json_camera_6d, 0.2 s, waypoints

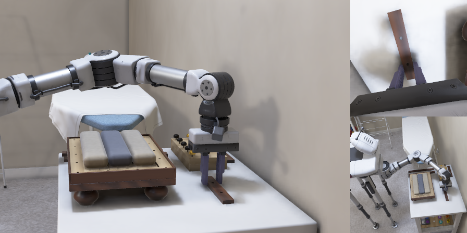R 88 149 1098, -3 98 21, -97 2 -24, 25. Base. Camera 384, 2 -98 -20
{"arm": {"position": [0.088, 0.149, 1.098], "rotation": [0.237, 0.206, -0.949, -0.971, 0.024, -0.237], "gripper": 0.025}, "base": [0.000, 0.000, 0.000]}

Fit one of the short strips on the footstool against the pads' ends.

{"arm": {"position": [0.080, 0.123, 1.083], "rotation": [0.146, 0.207, -0.967, -0.989, 0.004, -0.148], "gripper": 0.000}, "base": [0.000, 0.000, 0.000]}
